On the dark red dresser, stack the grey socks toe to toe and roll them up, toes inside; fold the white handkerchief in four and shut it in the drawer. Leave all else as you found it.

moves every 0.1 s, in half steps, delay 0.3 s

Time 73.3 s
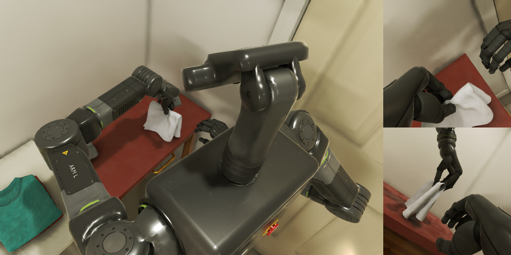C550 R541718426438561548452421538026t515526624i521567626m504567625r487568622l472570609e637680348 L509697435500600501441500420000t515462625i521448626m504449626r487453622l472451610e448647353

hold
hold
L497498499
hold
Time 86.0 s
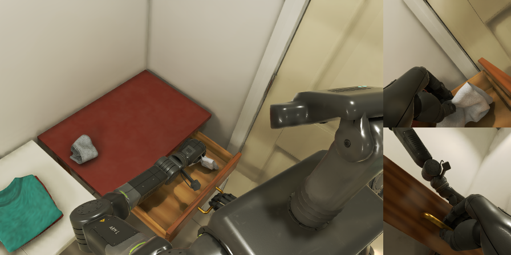C550 R557751374427534559472406521000t516543623i520554624m504553624r488558621l473555609e640700315 L542736413533584543448555434000t515462625i521448626m504449626r487453622l472451610e470680321

L461540452488500509500
L465536457490500508500
L469534462490500508500
L472534463490500508500
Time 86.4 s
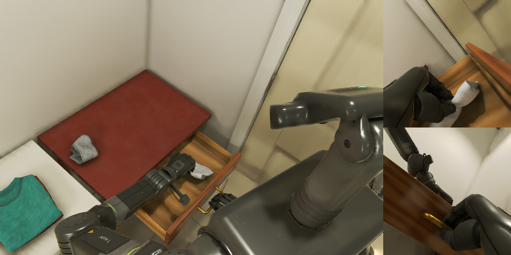C550 R557751374427534559472406521000t516543623i520554624m504553624r488557621l473555609e640700315 L533746401528589536445546430000t515462625i521448626m504449626r487453622l472451610e463680312

L476530468491500505500
L484520478495500504500
hold
hold
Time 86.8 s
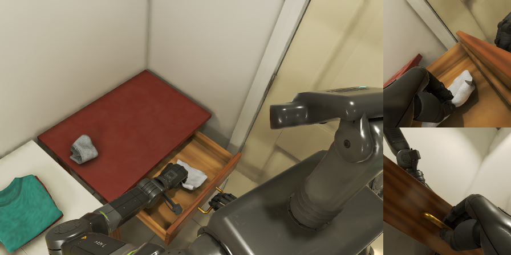C550 R557751374427534559472406520000t516543623i520554624m504553624r487557621l473555609e640700315 L527753393524592530443539427000t515462625i521448626m504449626r487453622l472451610e460680307

L499500503
hold
hold
Rt502532482m501496498l500496499
